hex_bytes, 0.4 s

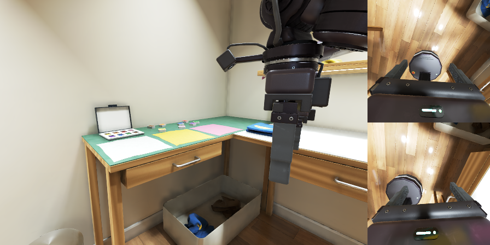R 379 162 558, 0 100 1, 52 0 86, 110. L 145 94 241, 0 100 0, 50 0 87, 110. Base. Camera 1031, 0 17 99, 100 0 0

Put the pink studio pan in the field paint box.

7F48D35677C9904996000800800800800800800000800800800
